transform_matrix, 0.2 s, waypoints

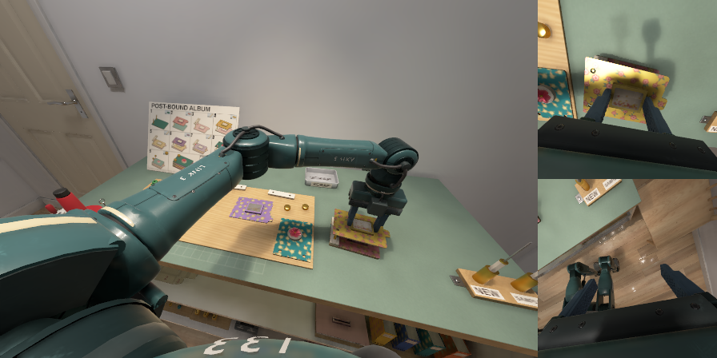R 304 -373 251, 0 0 -100, 0 -100 0, 110. L 513 -24 67, -1 0 -100, 17 -99 0, 55. Base. Head 29 36. Camera 106 42 453, 71 39 -59, 49 -87 0
right matrix: 1.000 0.000 0.000 0.304 0.000 -1.000 0.000 -0.373 0.000 0.000 -1.000 0.251; gripper: 0.110
left matrix: 0.986 0.166 -0.007 0.513 0.166 -0.986 0.000 -0.024 -0.007 -0.001 -1.000 0.067; gripper: 0.055
base: 0.000 0.000 0.000
head: 0.507 0.629

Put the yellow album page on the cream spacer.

left matrix: 0.986 0.165 -0.007 0.513 0.165 -0.986 0.000 -0.024 -0.007 -0.001 -1.000 0.061; gripper: 0.046
base: 0.000 -0.001 -0.001
head: 0.496 0.629
